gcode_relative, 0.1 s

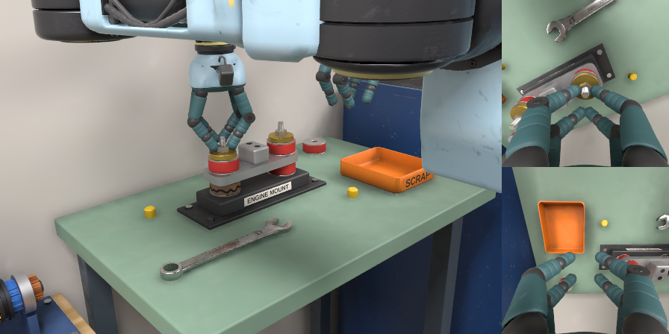R 443 -174 150, 0 0 -100, 0 100 0, 27, tips 19 -21 131, 19 21 131, -19 21 131, -19 -21 131. L 509 49 111, 0 0 -100, 45 89 0, 12, tips 18 14 131, 19 -15 131, -19 -6 130, -19 6 130. Base. Camera -119 495 346, 73 -59 -35, -64 -77 -4

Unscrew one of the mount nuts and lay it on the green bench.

T1 G91 G1 X0.0 Y0.0 Z0.0 A0.0 B0.0 C0.0 S26.6
T2 G91 G1 X-0.1 Y3.6 Z0.0 A0.2 B0.1 C11.6 S0.0
